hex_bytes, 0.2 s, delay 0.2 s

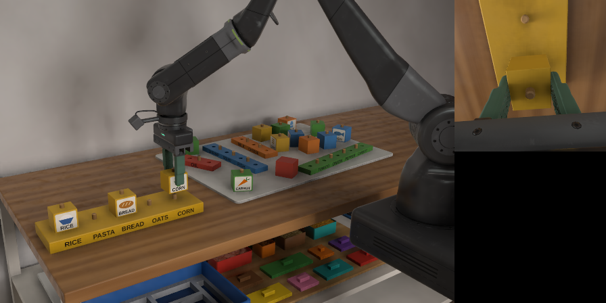R -122 458 1133, 0 100 0, -55 0 83, 43. Base. Camera 541, 0 33 94, 100 -1 0

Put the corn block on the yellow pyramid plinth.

7FA803856800800800B2A800800800
